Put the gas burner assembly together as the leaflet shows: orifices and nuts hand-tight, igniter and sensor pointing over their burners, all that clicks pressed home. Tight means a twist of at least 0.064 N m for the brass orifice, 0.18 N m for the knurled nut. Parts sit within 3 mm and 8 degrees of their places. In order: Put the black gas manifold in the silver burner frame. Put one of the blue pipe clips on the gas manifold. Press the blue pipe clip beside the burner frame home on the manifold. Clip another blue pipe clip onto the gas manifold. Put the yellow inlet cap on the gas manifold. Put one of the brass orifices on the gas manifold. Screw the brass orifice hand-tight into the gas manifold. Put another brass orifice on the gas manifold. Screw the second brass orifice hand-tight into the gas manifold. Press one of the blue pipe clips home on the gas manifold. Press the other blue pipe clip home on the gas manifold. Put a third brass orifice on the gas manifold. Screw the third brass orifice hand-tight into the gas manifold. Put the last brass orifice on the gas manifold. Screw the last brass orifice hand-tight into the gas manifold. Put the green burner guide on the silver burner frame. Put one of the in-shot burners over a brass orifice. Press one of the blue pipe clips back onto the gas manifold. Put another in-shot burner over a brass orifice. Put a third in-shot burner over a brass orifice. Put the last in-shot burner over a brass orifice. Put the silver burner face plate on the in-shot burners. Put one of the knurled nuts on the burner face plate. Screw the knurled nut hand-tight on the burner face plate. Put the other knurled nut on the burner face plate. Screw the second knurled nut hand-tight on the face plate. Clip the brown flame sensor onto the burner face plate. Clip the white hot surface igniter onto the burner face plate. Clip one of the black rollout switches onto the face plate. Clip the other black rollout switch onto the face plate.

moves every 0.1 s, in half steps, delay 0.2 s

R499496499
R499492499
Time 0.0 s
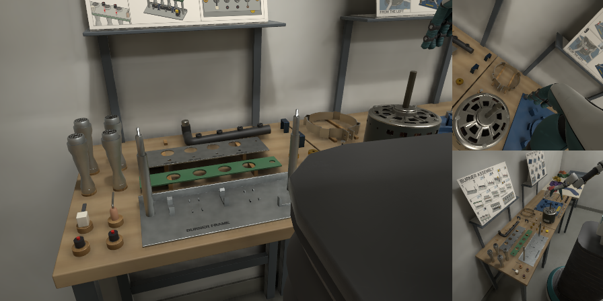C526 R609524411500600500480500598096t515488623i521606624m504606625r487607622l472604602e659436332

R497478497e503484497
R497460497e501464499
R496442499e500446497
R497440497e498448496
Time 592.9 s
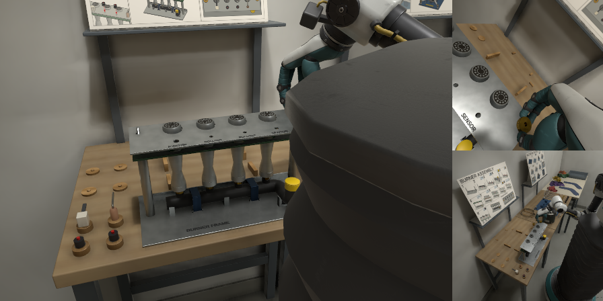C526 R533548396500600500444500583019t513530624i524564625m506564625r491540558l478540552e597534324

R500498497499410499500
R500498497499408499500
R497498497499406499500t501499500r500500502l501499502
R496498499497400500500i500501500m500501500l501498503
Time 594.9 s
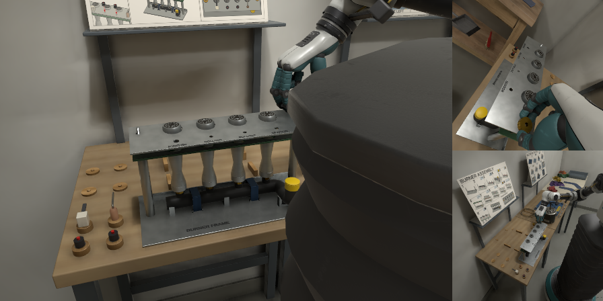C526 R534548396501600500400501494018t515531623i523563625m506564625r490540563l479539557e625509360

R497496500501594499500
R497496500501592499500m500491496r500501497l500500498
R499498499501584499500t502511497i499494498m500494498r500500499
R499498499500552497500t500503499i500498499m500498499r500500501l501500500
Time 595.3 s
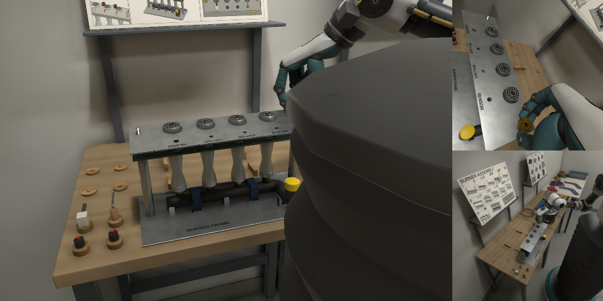C526 R533548396499600500417499556017t514530624i524562625m506563625r490540559l479540554e615525339

R499498499500520497500t500499500i500501500m500501500l500500501
Rt500497500i500503500m500503500
Rt501497500
Ri500502500
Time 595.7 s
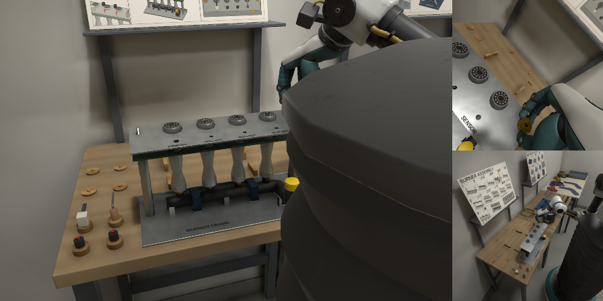C526 R533548396500600500445500583020t514529624i525563625m506565625r490540559l479540553e596534324

Rt501500500
Rt500501500
hold
R497498500500492500500
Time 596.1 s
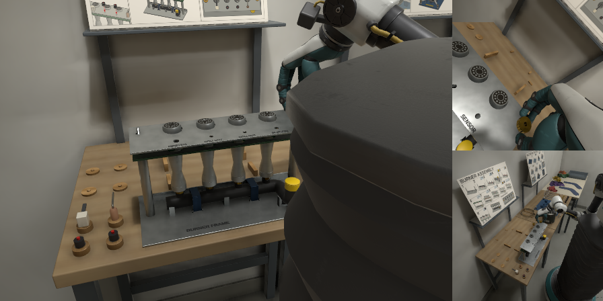C526 R533548396500600500444500583025t515526624i525566625m506567625r490540560l478540554e596534324

R497498500500462500500
R499498499500432500500
R500496497500412500500
R500496497500408500500
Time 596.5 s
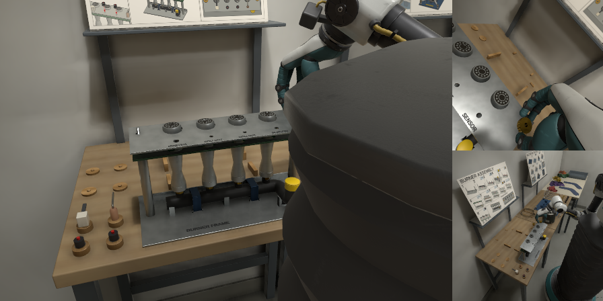C526 R533548396500600500441500581024t514527624i525566625m506567625r490540560l478540554e600533327

R497498497499406501500i500501500
R496498499497402500500t500499500i499502500m500501500r500500502l500500502
R496498499497394500500
R494496500499390501500r500500502
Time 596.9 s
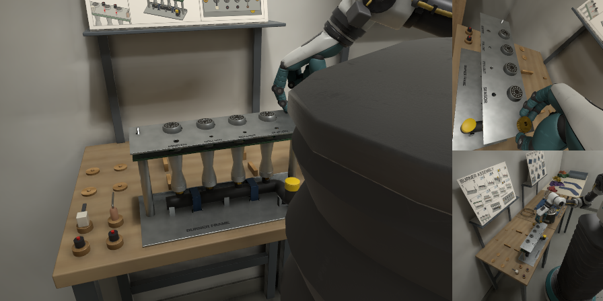C526 R534548396501600501404500530024t514527624i525566625m506567625r490540560l478540554e623516350

R496496499499386501500r500500502l501500501
R496496499499382501500r500500501
R496496499499378501500r500500502l500500502
R496496499497402500500t501503501i500496500m500495500r500500503l500499503
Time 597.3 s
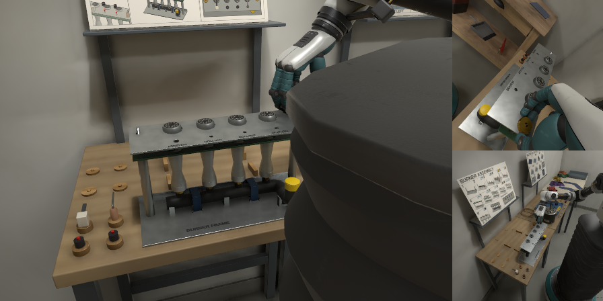C526 R534548396501600501408501460026t514526624i524568625m506568625r490540562l478540556e619510364

R496494496499446499500
R498496496499506499500t500504500i500495500m500495500
R503498497500566500500t500501500i500498500m500499500
R503498497500604500500t500508498i500498499m500498499
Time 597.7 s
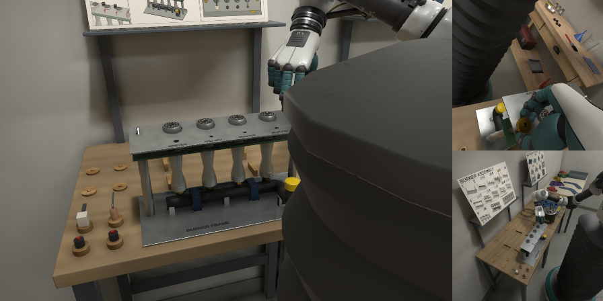C526 R533548397500600500449500414022t515527625i524565625m506564625r490540565l478539559e598518366

R501498496500616500500t502515496i499495498m500495498r500500497l501501498
R498498496501618501500t503519494i499492497m499491496
R496498496501614501500t503517495m499490496r500500497l501501497
R496496496501610501500i498491498m499489496r500500497
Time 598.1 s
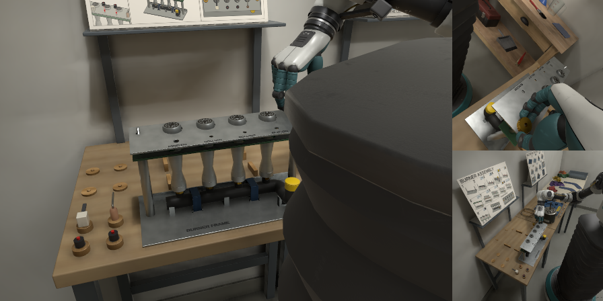C526 R534548397501600500411501454019t514530624i524563625m506564625r490540565l479539559e616511365

R494496497500604503500i498492498r500500497l500500498
R496496499501600501500m500490496r500500497l500500498
R497496497501596501500r500500497l500500498
R496496499501594499500
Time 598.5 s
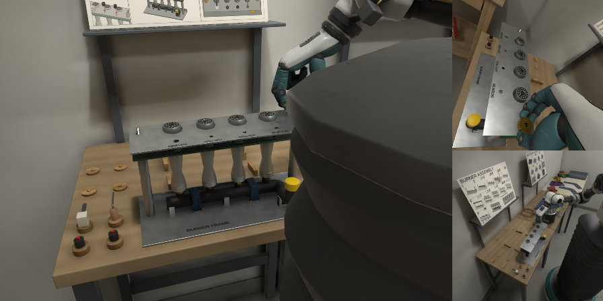C526 R533548396501600500401501516017t514530624i524563625m505563625r490540561l479540556e624514352

R499498499501588499500t502514496i499494498m500492497l500500498
R497496497500560497500t501505499i500498499m500497499r500501500l501500500
R499496499500522497500t500499500i500501500m500501500r500500501l500500501
R500498500501474499500t501497500i500503500m500502500
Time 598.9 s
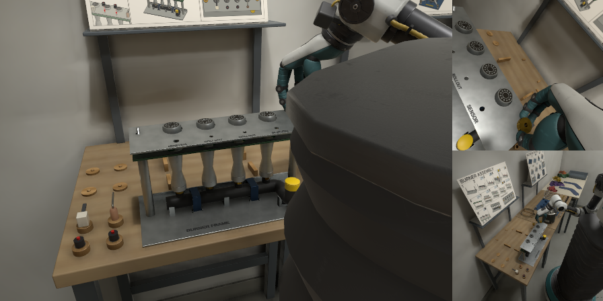C526 R533548396499600500435499576017t515530624i523563625m506563625r490540558l479540553e602532328

R500498500501438499500t501496500i500504500m500503499
R500498497500416500500m500503500
R497498497500408500500
R497498497497406500500m500501500r500500503l500500502
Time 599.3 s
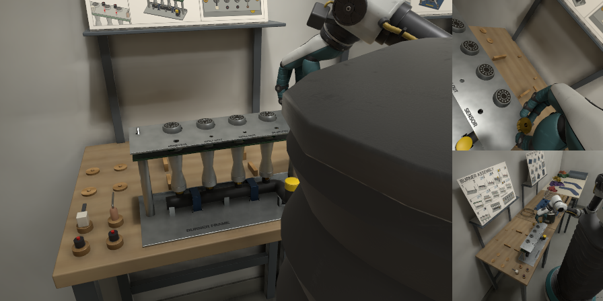C526 R533548396500600501430500571023t515527624i524566625m506566625r490540559l478540554e606531331

R496498499497402500500
R496496499499396501500m500501500r500500503
R496498499499390501500l500500501
R497496500499386501500
